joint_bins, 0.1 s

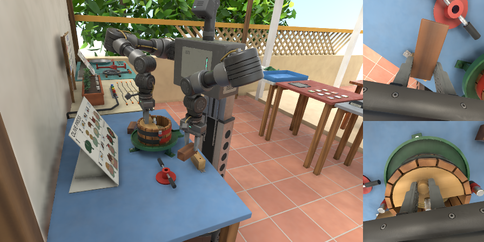R joints 102 6 -110 115 -68 3 38, 417 -55 989, 0 0 -100, -35 -94 0, 20. L joints 103 33 -122 135 -65 -10 16, 373 237 962, 0 0 -100, 15 -99 0, 39. Torso joints 808. Base. Camera 978 794 1471, -63 -65 -43, -74 68 5

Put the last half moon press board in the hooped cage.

124 128 126 126 129 124 126 0 128 128 128 128 128 128 128 0 128 128 128 128
